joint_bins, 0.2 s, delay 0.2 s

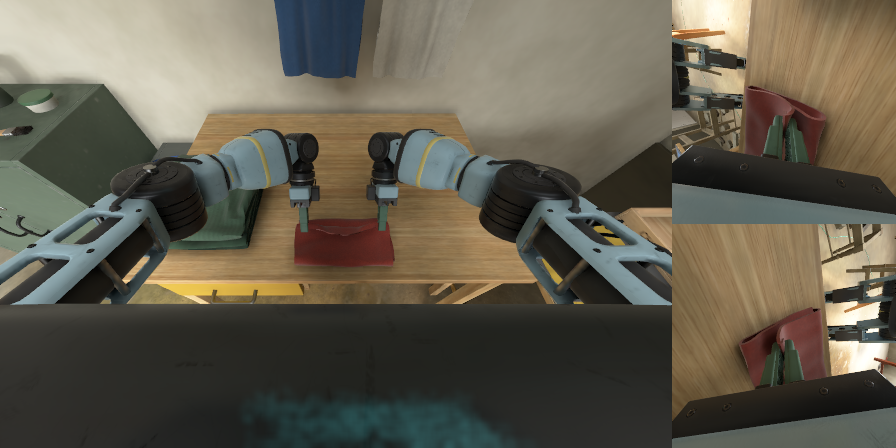R joints 93 10 -94 46 103 -102 -53, 492 -128 821, -58 -1 -81, -81 0 58, 4. L joints 94 6 -96 45 106 -100 -51, 487 87 822, -58 -1 -81, 81 0 -58, 6. Torso joints 452. Base. Head 0 57. Camera 156 0 1353, 54 0 -84, 0 -100 0

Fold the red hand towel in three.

129 124 128 119 127 126 123 61 129 126 128 123 127 127 125 60 128 128 128 128 128 128
